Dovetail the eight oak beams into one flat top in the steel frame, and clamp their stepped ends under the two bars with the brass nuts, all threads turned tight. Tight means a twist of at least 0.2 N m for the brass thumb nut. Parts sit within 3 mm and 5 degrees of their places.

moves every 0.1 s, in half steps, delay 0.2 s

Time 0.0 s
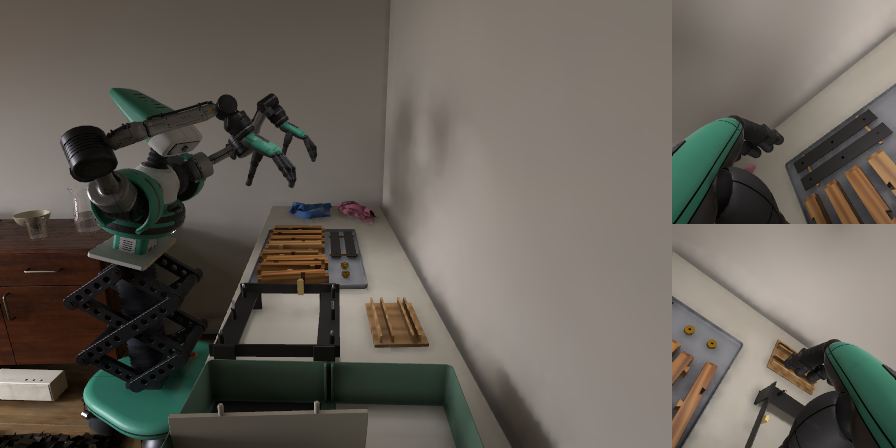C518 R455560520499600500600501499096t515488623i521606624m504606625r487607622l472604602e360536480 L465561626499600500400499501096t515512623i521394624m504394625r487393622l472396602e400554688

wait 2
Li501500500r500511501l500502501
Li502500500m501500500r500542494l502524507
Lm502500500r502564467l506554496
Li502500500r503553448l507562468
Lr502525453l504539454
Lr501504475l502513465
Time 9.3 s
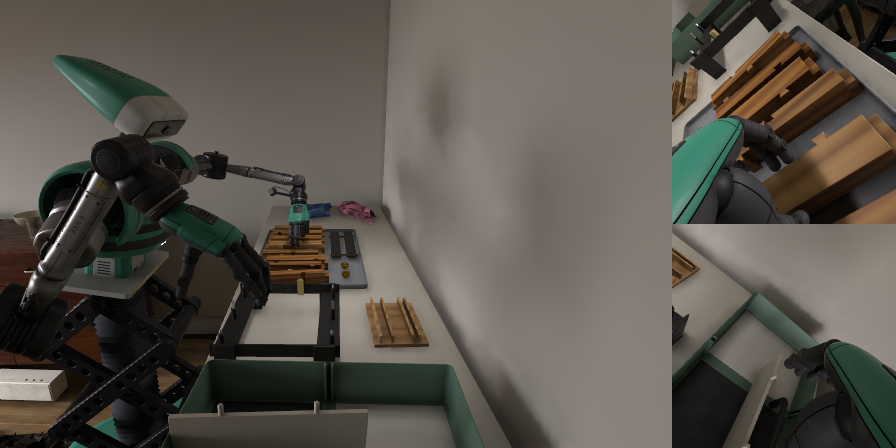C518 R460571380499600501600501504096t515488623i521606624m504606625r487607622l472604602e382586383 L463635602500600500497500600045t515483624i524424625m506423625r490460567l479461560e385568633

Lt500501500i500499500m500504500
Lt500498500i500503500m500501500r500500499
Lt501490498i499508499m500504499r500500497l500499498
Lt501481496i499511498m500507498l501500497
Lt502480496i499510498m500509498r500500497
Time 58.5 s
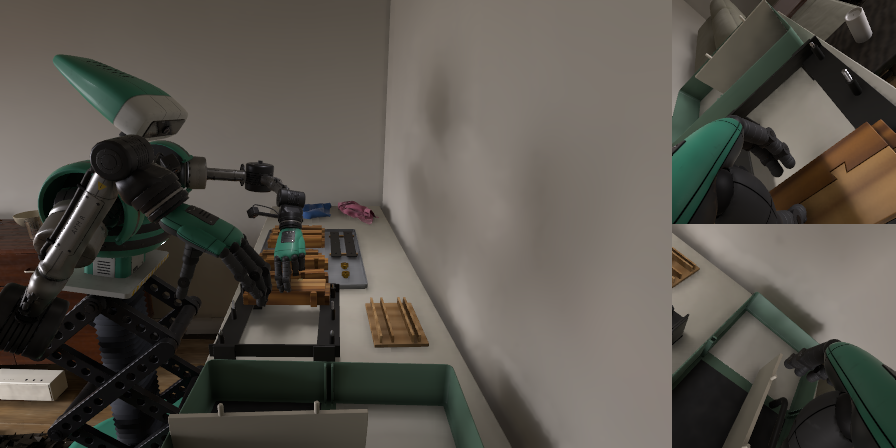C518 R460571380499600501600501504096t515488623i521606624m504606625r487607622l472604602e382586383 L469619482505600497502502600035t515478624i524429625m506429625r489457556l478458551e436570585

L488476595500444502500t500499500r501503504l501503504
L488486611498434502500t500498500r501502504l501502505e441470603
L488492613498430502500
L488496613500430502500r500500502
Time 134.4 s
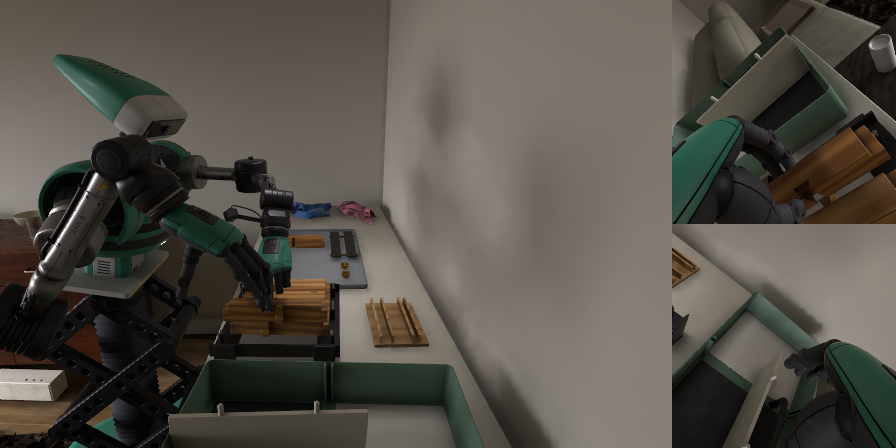C518 R460571380499600501600501504096t515488623i521606624m504606625r487607622l472604602e382586383 L464610440502600500502500600024t515473624i524434625m506434625r490458556l478459551e438561544

L502510500
L500510500500502498500
L500510500
L500510502
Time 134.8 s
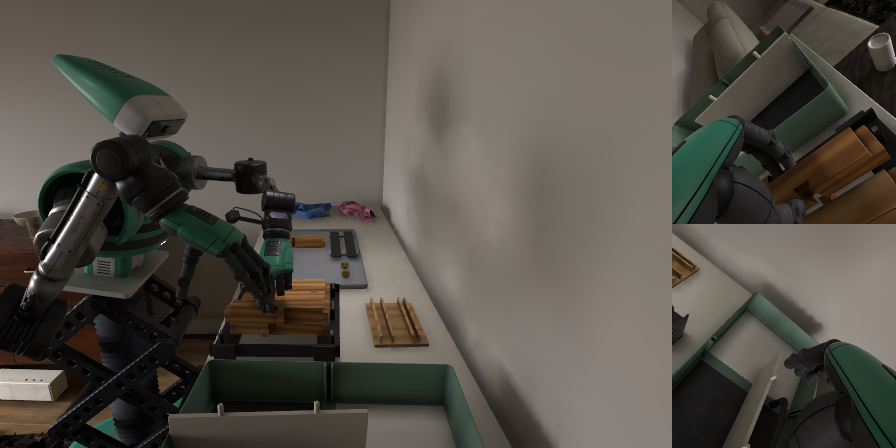C518 R460571380499600501600501504096t515488623i521606624m504606625r487607622l472604602e382586383 L465611440502600500503500600024t515473624i524434625m506434625r490458556l478459551e438562543

L500510500
L500508502
L498508502
L500510502
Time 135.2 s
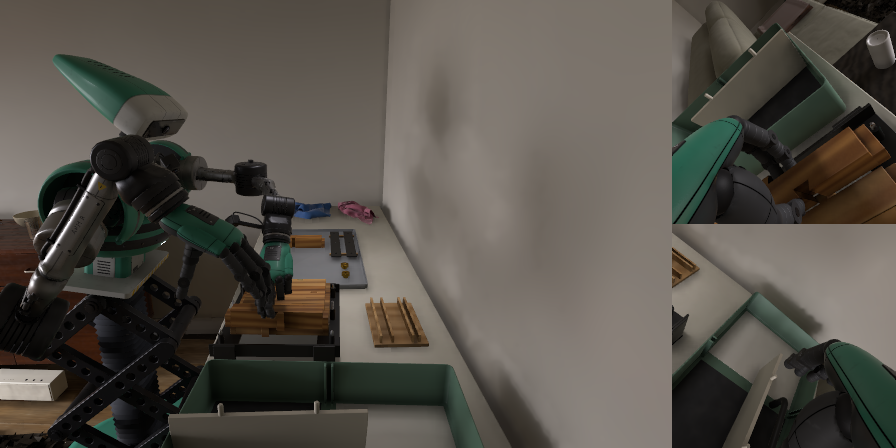C518 R460571380499600501600501504096t515488623i521606624m504606625r487607622l472604602e382586383 L465614440503600500503500600024t515473624i524434625m506434625r490458556l478459551e438563543

L500510500
L498510500500500498500
L498510500500500496500
L498510502500498496500
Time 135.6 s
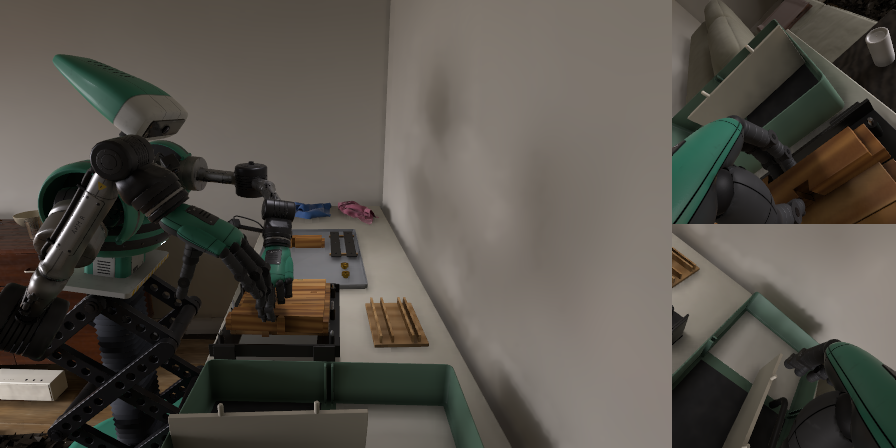C518 R460571380499600501600501504096t515488623i521606624m504606625r487607622l472604602e382586383 L465616440503600500503500600024t515473624i524434625m506434625r490458556l478459551e438565544

L498508502500498496500
L498508502
L500508500
L500504500
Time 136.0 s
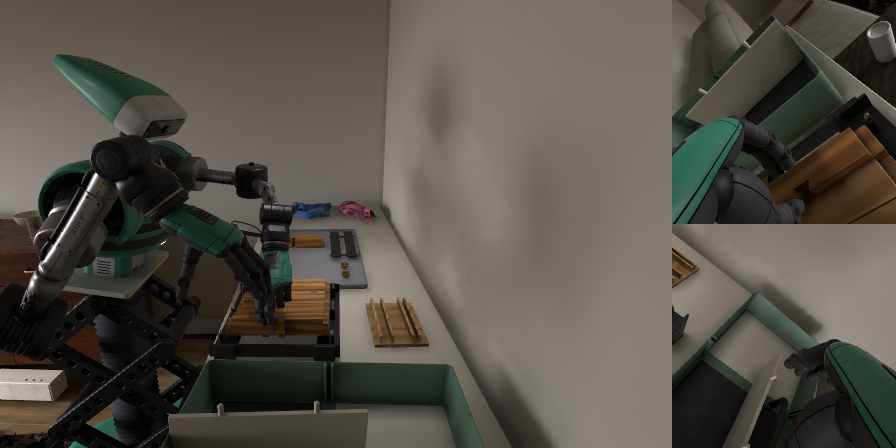C518 R460571380499600501600501504096t515488623i521606624m504606625r487607622l472604602e382586383 L465618441505600499502500600024t515473624i524434625m506434625r490458556l478459551e438565544

hold
hold
L500502500t501478493i498512497m500512496r500499500
Lt500491498i499505499m500505499
Lt500501500i500499500m500499500r500501500
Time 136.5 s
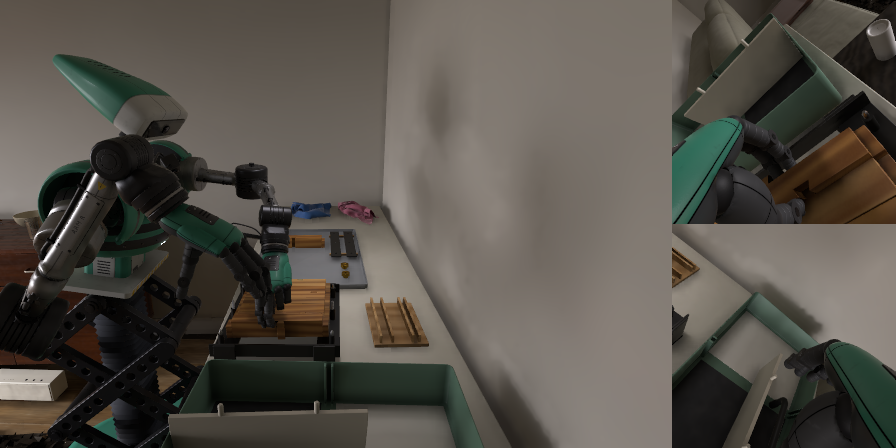C518 R460571380499600501600501504096t515488623i521606624m504606625r487607622l472604602e382586383 L465619441506600500502500600024t515473624i524434625m506434625r490458556l478459551e438565544

Lr500501500
Lt500502500i500499500m500499499
Lt500503500i500498500m500499499
Lt500506500i500496499m500496499r500500501l500500501
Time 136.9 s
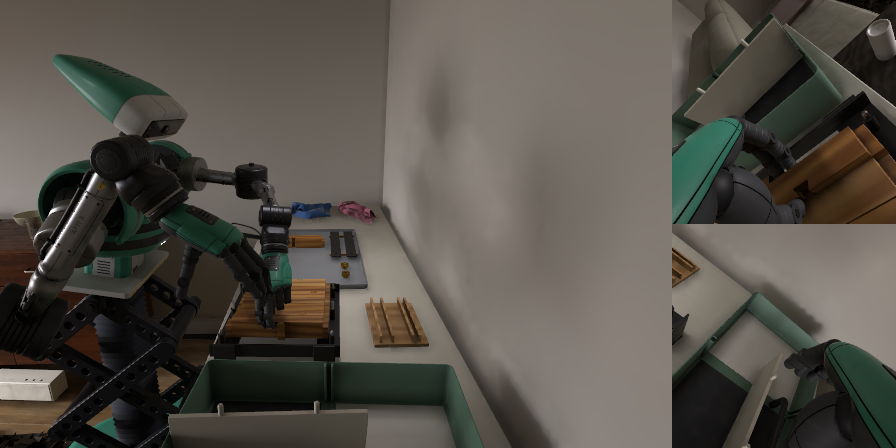C518 R460571380499600501600501504096t515488623i521606624m504606625r487607622l472604602e382586383 L465619440506600500502500600027t515474624i524432626m506432626r490458556l478459551e438565544

Lr500500503l500501503
Li500498500r500501503l501503504
Lt500504501r500501507l501502505
Ll500501503
